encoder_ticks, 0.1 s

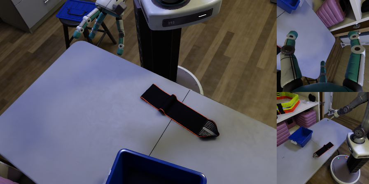R joints 52 -2 146 -14 68, 283 -282 356, 48 -61 -64, -58 -76 29, 119, tips 0 -68 123, 59 34 123, -59 34 123. Torso joints 656. Camera 748 -248 799, -53 6 -85, 24 97 -8
2636,2029,3704,1885,2817,119,0,-68,123,59,34,123,-59,34,123,656

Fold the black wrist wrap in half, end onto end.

2606,2058,3695,1876,2816,100,0,-57,123,49,28,123,-49,28,123,656
